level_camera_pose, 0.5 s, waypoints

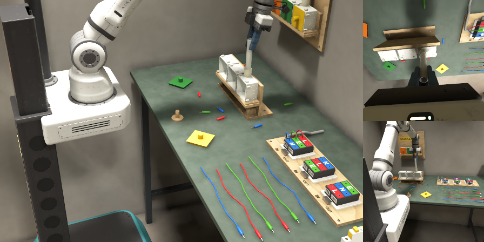R 245 750 1676, -22 97 -8, 32 0 -95, 19. Base. Camera 1015, 0 54 84, 100 0 0
R561688669478597492532500405019 B500500500

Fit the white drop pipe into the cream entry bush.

R561688669478597493532500405033
